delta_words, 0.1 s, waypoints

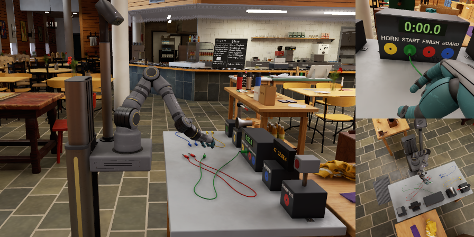R 168 509 1525, 18 78 60, 96 0 -29, 16, tips 13 20 104, 12 59 105, 6 37 62. Base. Camera 588, 0 23 97, 100 -2 0

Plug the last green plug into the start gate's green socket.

R left 17 down 7 near 4 tipnear 3 ccw 10 tipleft 1 close 1t500499500i500500500m500499500 B500500500
